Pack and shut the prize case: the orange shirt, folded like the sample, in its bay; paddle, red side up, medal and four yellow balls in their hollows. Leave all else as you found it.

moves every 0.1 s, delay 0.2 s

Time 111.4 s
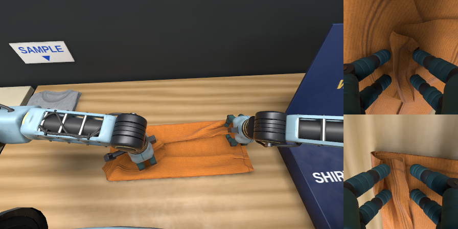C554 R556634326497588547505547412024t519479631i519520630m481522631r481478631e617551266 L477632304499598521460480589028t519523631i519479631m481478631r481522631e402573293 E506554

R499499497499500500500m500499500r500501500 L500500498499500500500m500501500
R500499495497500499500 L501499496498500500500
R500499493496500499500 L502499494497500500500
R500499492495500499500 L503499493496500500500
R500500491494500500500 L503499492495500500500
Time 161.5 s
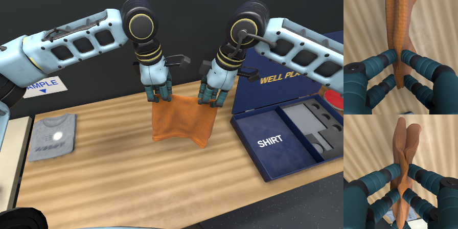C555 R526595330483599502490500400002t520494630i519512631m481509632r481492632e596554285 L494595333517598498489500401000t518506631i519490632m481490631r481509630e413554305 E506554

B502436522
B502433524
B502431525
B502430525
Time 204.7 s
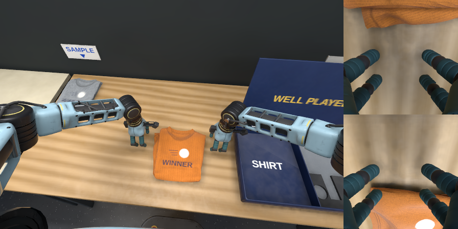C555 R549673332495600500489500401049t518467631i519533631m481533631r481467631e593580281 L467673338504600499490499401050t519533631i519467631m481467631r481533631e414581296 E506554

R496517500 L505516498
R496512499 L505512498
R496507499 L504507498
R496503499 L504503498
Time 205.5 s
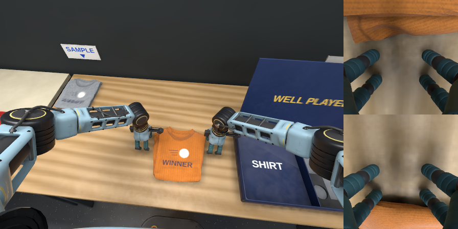C555 R547681333500600500489500401049t518467631i519533631m481533631r481467631e587584282 L469680338500600500490500401050t519533631i519467631m481467631r481533631e420585296 E506554

R493499499 L508499498
R492499499 L508499498
R492500499 L508499498
R492500500 L508499498
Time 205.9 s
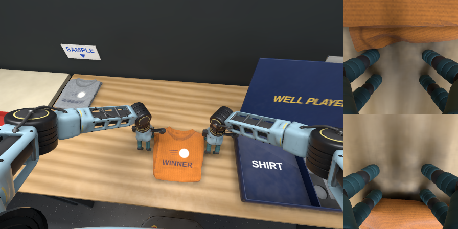C555 R545680333500600500489500401049t518467631i519533631m481533631r481467631e586584283 L471680338500600500490500401050t519533631i519467631m481467631r481533631e421585297 E506554

R492499500 L508500498
R492499500 L508500498
R492499500 L508499499e508499503
R493499500 L508499499e508498503
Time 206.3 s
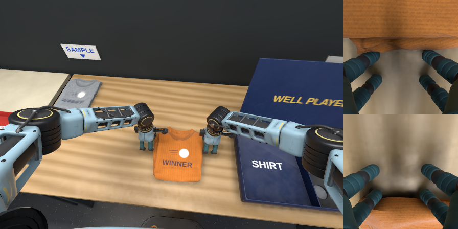C555 R542681333500600500489500401049t518467631i519533631m481533631r481467631e584585283 L474681337500600500490500401050t519533631i519467631m481467631r481533631e423586297 E506554

R494499499 L507499499
R496499499 L505499498
R497500499
hold
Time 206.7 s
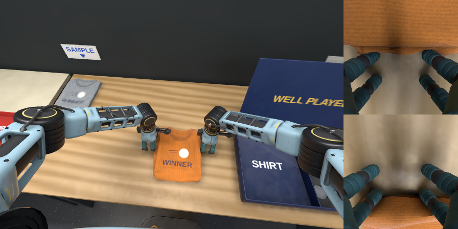C555 R540681334500600500489500401049t518467631i519533631m481533631r481467631e582585284 L477681337500600500490500401050t519533631i519467631m481467631r481533631e425585298 E506554

hold
hold
hold
R503497498 L497498499
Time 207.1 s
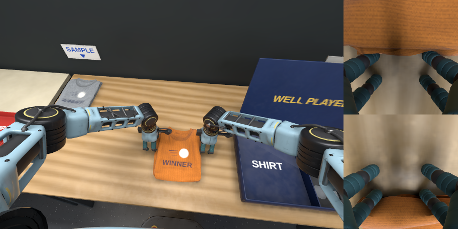C555 R539681334500600500489500401049t518467631i519533631m481533631r481467631e582585284 L477681337500600500490500401050t519533631i519467631m481467631r481533631e425585298 E506554

R506494498 L494495500
R508490498 L492490500
R508486499 L493485500
R505479501 L495478502
R503474503 L499472505
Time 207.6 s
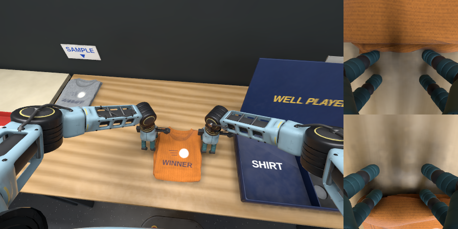C555 R541678333500600500489500401049t518467631i519533631m481533631r481467631e584584284 L475678337500600500490500401050t519533631i519467631m481467631r481533631e422584298 E506554

R501470506 L501469509
R500470509 L502470511
R500475511500500501500 L503475513500500499500
R499480512500500502500 L505482514499500497500
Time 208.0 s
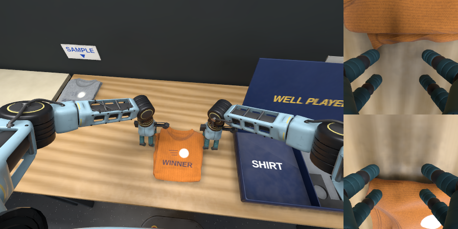C555 R542670335500600500489500401049t518467631i519533631m481533631r481467631e588580284 L475669340500600500490500401050t519533631i519467631m481467631r481533631e420580299 E506554

R497486514500500504500 L507487515499500495500
R494488516500500505500 L510489517499500494500
R491491519501500506500 L513491519500500494500
R488492521501500506500 L516492521500500494500
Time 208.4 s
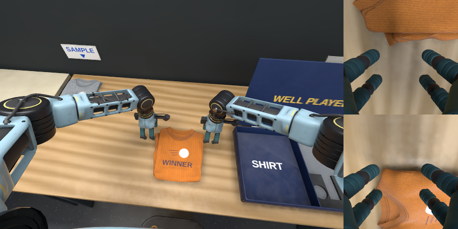C555 R541665339497600500489500401049t518467631i519533631m481533631r481467631e588578285 L477665344503600499490499401050t519533631i519467631m481467631r481533631e420579300 E506554

R486493523501500507500 L518493523500500494500
R484494525501500507500 L521494524500500493500
R483495525501500506500 L521496524500500494500
R484496524501500505500 L520497522500500494500
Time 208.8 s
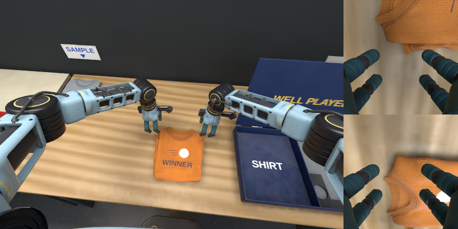C555 R536662348489599500489499401049t518467631i519533631m481533631r481467631e582578288 L483662353511599498490499401050t519533631i519467631m481467631r481533631e427579302 E506554

R486497520501500504500 L517498518
R490498515501500503500 L513498514501500497500
R494499508 L508498508501500498500
R497499503
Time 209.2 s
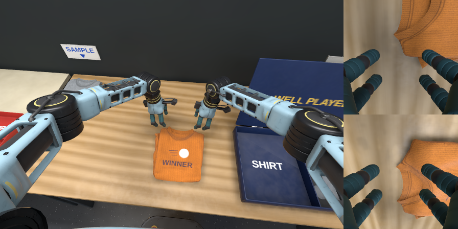C555 R532661354484599500489499401049t518467631i519533631m481533631r481467631e574579289 L488661359516599497490499401050t519533631i519467631m481467631r481533631e435580302 E506554

L502499500
R500499499501500500500
R500499498
hold
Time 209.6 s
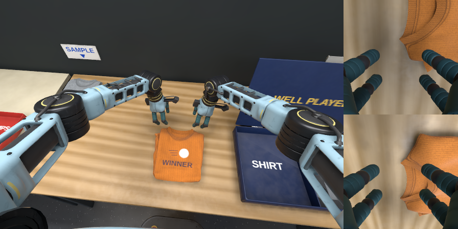C555 R531661356483599501489499401049t518467631i519533631m481533631r481467631e571579290 L490661361518598498490499401050t519533631i519467631m481467631r481533631e439580303 E506554

R500499498
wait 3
R500498498 L499498498
hold
hold
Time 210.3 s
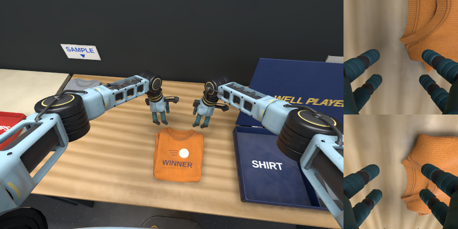C555 R531661356483599502489500401049t518467631i519533631m481533631r481467631e571579290 L490661361517598498490500401050t519533631i519467631m481467631r481533631e439580303 E506554

hold
R500499497 L500499497
R500499496 L500499496 B501501500
R500499494 L500499494 B503501500
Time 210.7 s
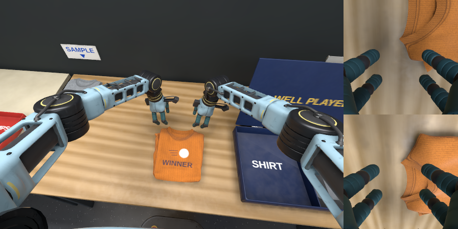C555 R531661356483598502489500401049t518467631i519533631m481533631r481467631e571579290 L490661360517598498490500401050t519533631i519467631m481467631r481533631e438580303 E506554

R500499492 L499499492 B506501500
R500500490 L499500490e492497501 B508501500
R501500487 L500500487 B511501499
R500500484 L500499485 B512501499
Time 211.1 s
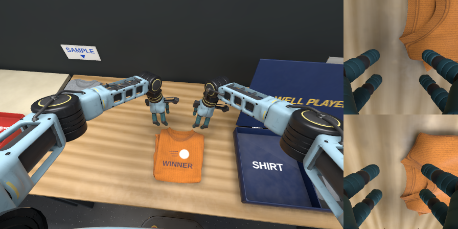C554 R531661355483599502489500401049t518467631i519533631m481533631r481467631e573579290 L490661359517598498490500401050t519533631i519467631m481467631r481533631e437580303 E506554

R500499482 L500499481 B514501500
R500499480 L499499480 B515501500
R499499479 L499499478 B516502500
R500499478e516496496 L500500478 B516502499
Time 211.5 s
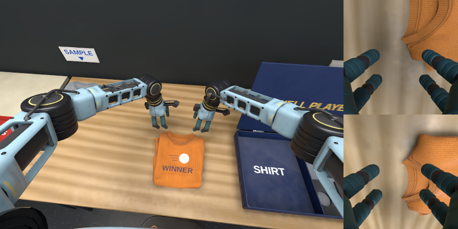C555 R531661349483599502489500401049t518467631i519533631m481533631r481467631e580579288 L490661354517598498490500401050t519533631i519467631m481467631r481533631e431579303 E506554

R500499478 L500500478 B516502500
R500499478 L499500478 B516501500
R500500479 L500499479 B515502500
R500500480 L500499480 B513502499
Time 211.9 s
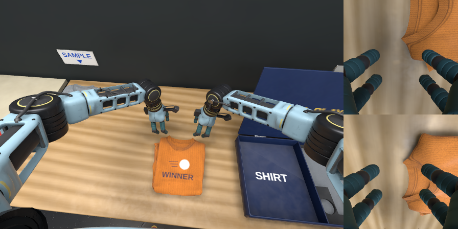C555 R531661343483599502489500401049t518467631i519533631m481533631r481467631e586578286 L490661347517598498490500401050t519533631i519467631m481467631r481533631e426579301 E506554

R500500482 L500499482 B512501499
R499499484 L499499484 B511501500
R500499487 L500499487 B509501500
R500499490 L500499491 B506501500
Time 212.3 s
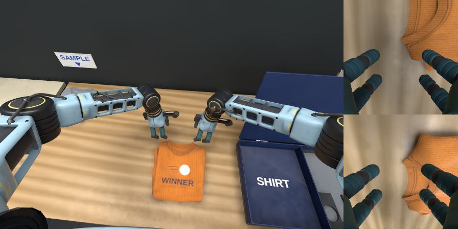C555 R531661337483599502489500401049t518467631i519533631m481533631r481467631e589577285 L490661341517598498490500401050t519533631i519467631m481467631r481533631e422579300 E506554

R500499493 L500499493
R500499495 L500499495
hold
hold
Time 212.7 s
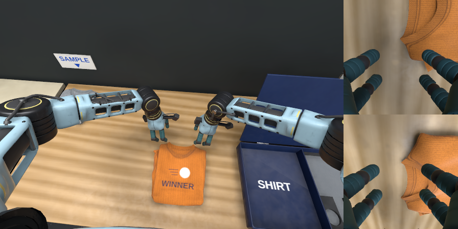C555 R531661335483599502489500401049t518467631i519533631m481533631r481467631e591577283 L490661339518598498490500401050t519533631i519467631m481467631r481533631e421579299 E506554

hold
hold
R498501499t500508500i500492500m500492500r500508500 L502501498t500492500i500508500m500508500r500492500
R496503497500500501500t500503500i500495500m500495500r500505500 L504503496500500499500t500496499i500505499m500505499r500494499
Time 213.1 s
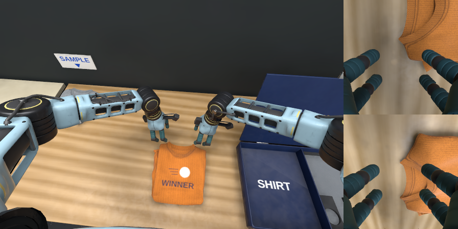C555 R531661335483599502489500401049t518467631i519533631m481533631r481467631e590577284 L490661339517598498490500401050t519533631i519467631m481467631r481533631e421579300 E506554

R493506496499500502500t500513497i500480495m500480495r500520495 L508506494499500498500t500487497i500521495m500521495r500479495
R491509495499500503500t500505500i500495500m500495500r500505500 L511508494498500498500t500495500i500505500m500505500r500495500
R490511495499500503500i500497501m500497501r500503501 L512511493498500497500i500503501m500503501r500497501
R489513495499500503500t500500501i500499501m500499501r500501501 L512512493498500497500t500497500i500504500m500504500r500496500
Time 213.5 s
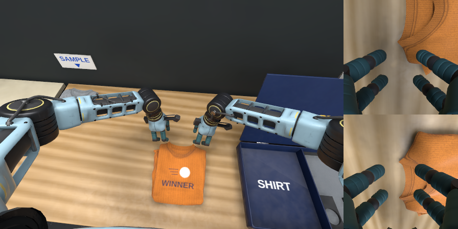C555 R529662334482598501489499401028t518476629i519521629m481521629r481479629e590578284 L491662338519598497490499401028t519523630i519479629m481479629r481521629e421580300 E506554

R491514495499500504500t500512496i500481493m500480493r500520493 L511513493498500497500t500485495i500522492m500522492r500478492
R492514496499500504500t500502500i500501500m500500501r500500501 L510514494498500497500t500495499i500506498m500507498r500493498
R493515496499500504500t500506499i500492498m500492498r500508498 L508514495498500497500t500504502i500493502m500493502r500507502
R495515497498500503500t500495502i500510503m500510503r500490503 L506515496498500497500i500487505
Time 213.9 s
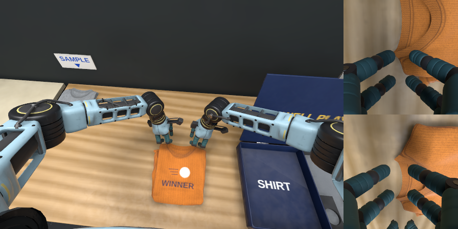C555 R526667333478598499489497401013t518483629i519512628m481512628r481487628e588581284 L495666336522597494490497401008t519514628i519490627m481490627r481510627e424583299 E506554

R497515497499500503500 L503516496
R498516498 L502516497499500498500
R499516498500500501500 L500516497m500498501
R500515498 L500516498
